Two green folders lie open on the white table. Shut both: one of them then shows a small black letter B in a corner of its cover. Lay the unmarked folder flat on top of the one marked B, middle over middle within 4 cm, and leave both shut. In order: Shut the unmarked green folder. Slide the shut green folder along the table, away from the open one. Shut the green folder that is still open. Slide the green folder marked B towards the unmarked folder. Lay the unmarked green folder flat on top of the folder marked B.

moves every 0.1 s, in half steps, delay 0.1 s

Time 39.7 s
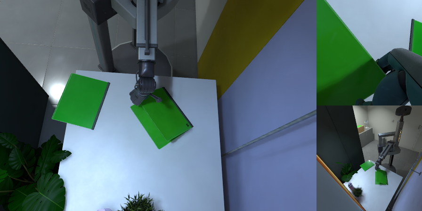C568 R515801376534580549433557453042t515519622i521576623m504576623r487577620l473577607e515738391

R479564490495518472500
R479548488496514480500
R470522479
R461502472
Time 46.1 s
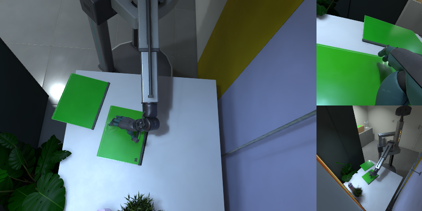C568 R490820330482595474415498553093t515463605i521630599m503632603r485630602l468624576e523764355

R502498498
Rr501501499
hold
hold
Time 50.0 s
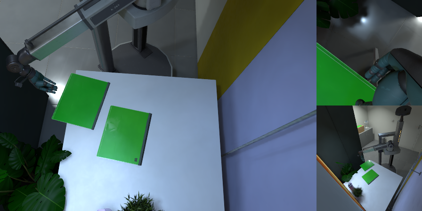C568 R395813387590539479462592509043t515519622i521576623m504576623r488576619l472578607e382760411

R518570496
R526542495
R539518492
R547502489
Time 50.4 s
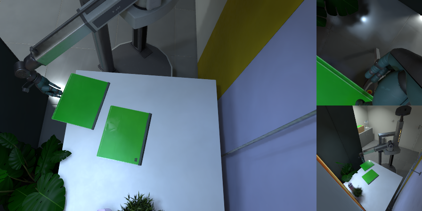C568 R399824386590539479462592509043t515519622i521576623m504576623r488576619l472578607e384769410

R545496491
R535498492
R522498496
hold
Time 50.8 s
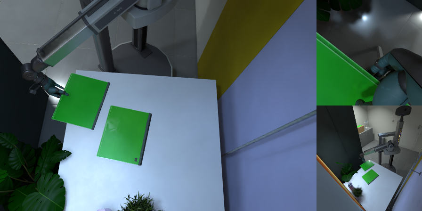C568 R407824384590539479462592509043t515519622i521576623m504576623r488576619l472578607e393769409

R502498500
hold
Rt500502500i500498500m500498500r500498500l501498500
Rt500506500i500495500m500495500r500495500l501495501
Ri500495500l500495501
Rt500505500i500495500m500495500r500495500l500494500
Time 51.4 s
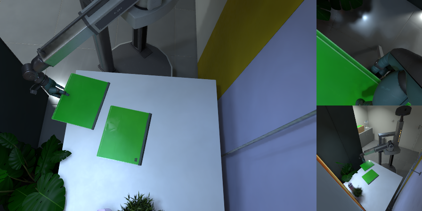C568 R407823384590539479462592509039t515521622i521574623m504574623r488574619l473576607e393769409

Rt500504500i500495500m500495500r500495500l500496500
Rt500504500i500495500m500495500r500495500l500496500
Rt500505500i500495500m500495500r500495500l500495500
Rt500505500i500495500m500495500r500495500l500495500
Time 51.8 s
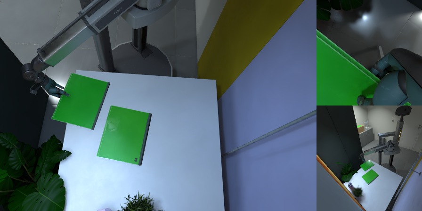C568 R407823384590539479462592509025t515527622i521567623m504567623r488567619l472569608e393769409

Rt500505500i500494499m500495500r500495500l500495500
Rt500505500i500494499m500495500r500495500l500501500
Rt500505500m500495500r500495500l500502500
Rt500505500m500495500r500495500l500502500
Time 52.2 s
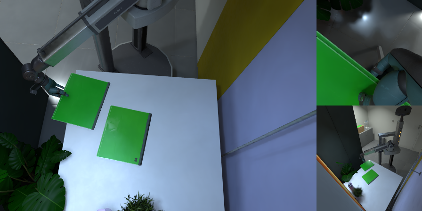C568 R407824384590539479462592509014t515532622i521561622m504561623r488561619l472565608e393769409

Rt500505500i500504501m500495500r500495500
Rt500503500m500495500r500495500
Rt500500499m500495500r500495500
Rt501507497i500495499m500499499r500499499
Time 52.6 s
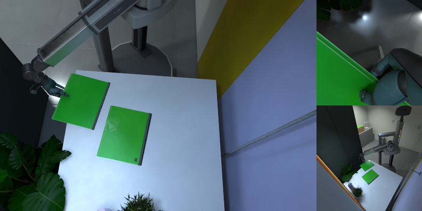C568 R407824384590539479462592509007t515537623i521563623m504555623r488556620l472567608e393769409

Rt502519492i499488497m500497498r500496499l500499500
Rt504529486i499483495m501494496r500495498l500498500
Rt504529484i499484495m501491495r501494497
Rt504529484i500486495r501493497l500498500
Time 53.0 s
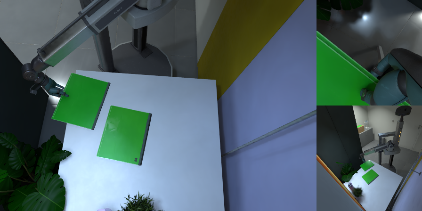C568 R407823384590539479462592509001t515539621i520558622m504554622r487554620l472566608e393769409

Ri500487496l500498500
Rt504530484r501495498
Rl500498500
R502496500
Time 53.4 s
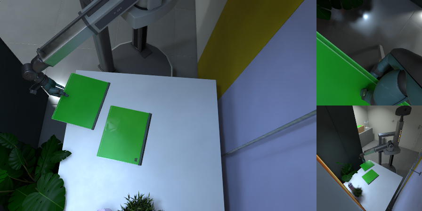C568 R407823384590538479463593509000t515539621i521557622m505553622r488554619l472563608e393769409

R504474500498500504500
R506446497494498505500l501498500
R514422497488496505500
R524406495485492508500i499491497r500495498l500497500
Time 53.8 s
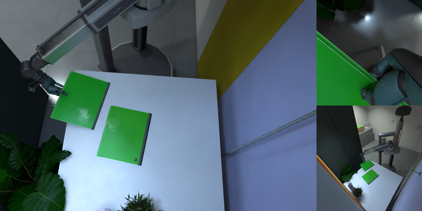C568 R408816384590538478462592506000t515541621i521554621m505553622r488553619l473562608e393764410

R535400492481490506500
R545404489480492504500t504527484l500497500
R553408488482492504500
R561414487486494503500t503527484l500497500
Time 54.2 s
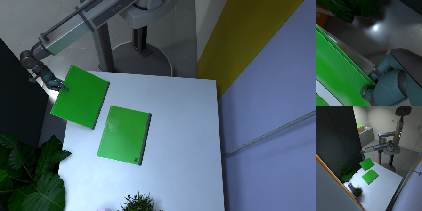C568 R415796382589539479458590491000t516541621i520555621m505553621r488550618l473558608e401747413

R565416485492496501500
R559422486
R535450490498500498500
R514482497i500490496m500493497r500501500l500498500
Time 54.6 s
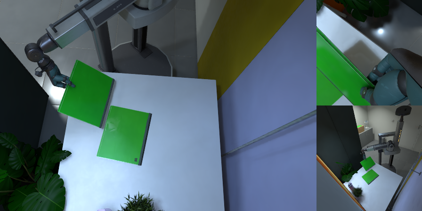C568 R427779379589540479457589486000t516541621i520555621m505552621r488549618l472556607e414732413

hold
hold
hold
hold
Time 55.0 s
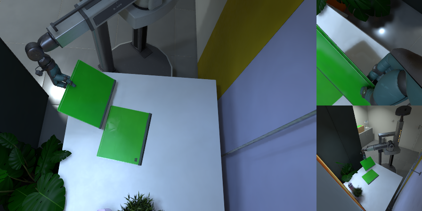C568 R428779379589539478457589485000t516542621i521555621m505553621r488550618l472554607e415731413

R537494474
R573488446500498500500
R592486434
R590488434500498500500
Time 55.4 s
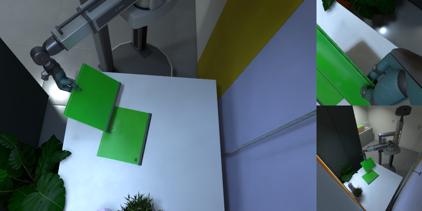C568 R440777370590539480457589485000t516542621i521555621m505553621r488550618l472554607e425729405

R588490436
R588490434500498498500t501527484
R588494434
R590496434
